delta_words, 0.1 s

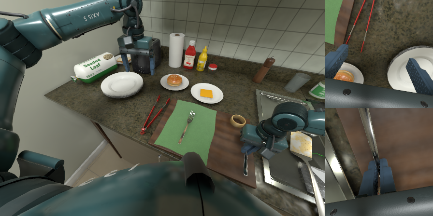R 329 447 188, -1 100 -1, -91 0 41, 6. L -93 245 441, 0 100 2, -97 0 24, 99. Base. Camera 491, 0 73 68, 100 0 0

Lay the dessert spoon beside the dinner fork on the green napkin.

R left 11 up 23 away 6 tipaway 0 close 6 L right 10 down 29 near 35 tipaway 3 cw 3 tipright 1 close 40
